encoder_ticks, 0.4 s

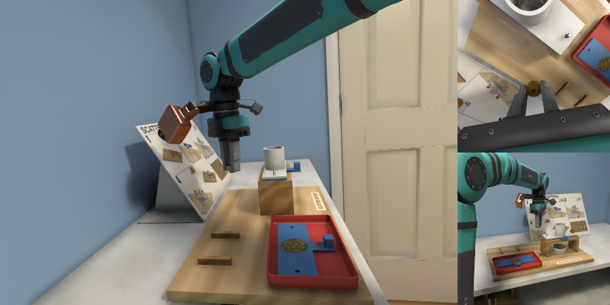R joints -12 7 93 0 79 -88, 712 143 145, 0 0 -100, -98 -18 0, 25. Camera 162 400 279, 90 -41 -16, -43 -90 -10
1907,2125,3111,2049,2951,1045,25

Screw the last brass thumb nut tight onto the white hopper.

1958,2068,3150,2051,2972,783,15
